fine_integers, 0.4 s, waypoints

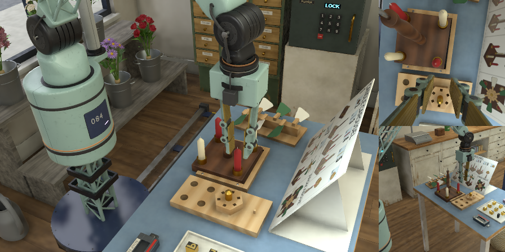R 780 -121 1006, -1 2 -100, 100 1 -1, 37. Camera 1117 -873 1666, -44 68 -58, 86 50 -7
78005,-12102,100570,-21896,-22202,-94,3659

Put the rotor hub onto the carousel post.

78625,-19934,94724,-22170,-22282,30,3657
